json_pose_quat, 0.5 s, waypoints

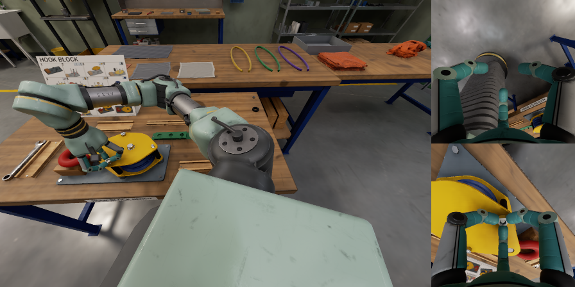R 476 -224 932, 0 -1 -100, 85 53 -1, 15, tips 0 -16 132, 14 6 132, -12 7 132. L 415 410 1054, 0 -1 -100, 100 9 0, 57, tips 0 36 138, 32 -18 138, -32 -18 138. Base. Head -73 50. Camera 47 -72 1353, 18 -61 -77, -96 -29 0
{"right": {"position": [0.476, -0.224, 0.932], "rotation": [0.000, -0.485, -0.874, 0.003], "gripper": 0.015, "thumb": [0.000, -0.016, 0.132], "index": [0.014, 0.006, 0.132], "middle": [-0.012, 0.007, 0.132]}, "left": {"position": [0.415, 0.410, 1.054], "rotation": [0.001, 0.673, 0.739, -0.002], "gripper": 0.057, "thumb": [0.000, 0.036, 0.138], "index": [0.032, -0.018, 0.138], "middle": [-0.032, -0.018, 0.138]}, "base": [0.000, 0.000, 0.000], "head": [-1.274, 0.874]}

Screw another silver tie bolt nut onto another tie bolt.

{"right": {"position": [0.477, -0.224, 0.931], "rotation": [0.000, -0.487, -0.873, 0.003], "gripper": 0.027, "thumb": [0.000, -0.021, 0.133], "index": [0.019, 0.010, 0.132], "middle": [-0.018, 0.010, 0.132]}, "left": {"rotation": [0.001, 0.673, 0.739, -0.001]}, "head": [-1.273, 0.874]}
